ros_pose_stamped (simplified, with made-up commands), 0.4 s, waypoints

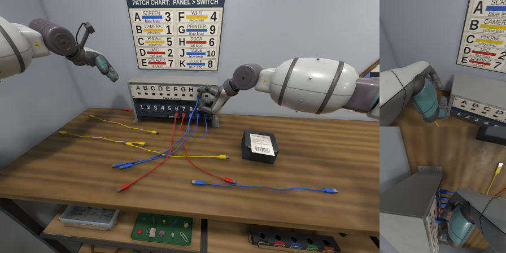R 908 -97 172, 65 76 -10, -13 -2 -99, 0, tips 23 40 133, 28 66 136, 9 56 78. L 977 256 254, 19 -53 -83, -94 -34 -1, 14, tips 24 -34 133, 26 -82 135, 9 -54 93. Base. Head -5 34. Camera 261 -7 459, 83 -7 -56, -9 -100 0
right_pose: {position: {x: 0.9079, y: -0.0966, z: 0.1720}, orientation: {x: -0.684, y: 0.287, z: -0.206, w: 0.638}}
right_gripper: {position: 0.0001}
right_thumb: {thumb_x: 0.0232, thumb_y: 0.0403, thumb_z: 0.1333}
right_index: {index_x: 0.0279, index_y: 0.0656, index_z: 0.1360}
right_middle: {middle_x: 0.0087, middle_y: 0.0560, middle_z: 0.0783}
left_pose: {position: {x: 0.9766, y: 0.2563, z: 0.2536}, orientation: {x: 0.781, y: -0.551, z: 0.242, w: 0.166}}
left_gripper: {position: 0.0140}
left_thumb: {thumb_x: 0.0238, thumb_y: -0.0340, thumb_z: 0.1331}
left_index: {index_x: 0.0258, index_y: -0.0824, index_z: 0.1354}
left_middle: {middle_x: 0.0089, middle_y: -0.0545, middle_z: 0.0931}
base: {forward: 0.0000, left: 0.0000, turn_left: 0.000}
head: {pan: -0.086, tilt: 0.592}

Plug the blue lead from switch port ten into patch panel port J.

right_pose: {position: {x: 0.9187, y: -0.0985, z: 0.1690}, orientation: {x: -0.684, y: 0.288, z: -0.204, w: 0.638}}
right_gripper: {position: 0.0000}
right_thumb: {thumb_x: 0.0268, thumb_y: 0.0634, thumb_z: 0.1212}
right_index: {index_x: 0.0320, index_y: 0.0449, index_z: 0.1217}
right_middle: {middle_x: 0.0087, middle_y: 0.0560, middle_z: 0.0782}
left_pose: {position: {x: 0.9786, y: 0.2561, z: 0.2514}, orientation: {x: 0.781, y: -0.551, z: 0.241, w: 0.167}}
left_thumb: {thumb_x: 0.0238, thumb_y: -0.0338, thumb_z: 0.1331}
left_index: {index_x: 0.0250, index_y: -0.0819, index_z: 0.1347}
left_middle: {middle_x: 0.0089, middle_y: -0.0545, middle_z: 0.0923}
base: {forward: 0.0002, left: 0.0000, turn_left: 0.000}
head: {pan: -0.085, tilt: 0.592}
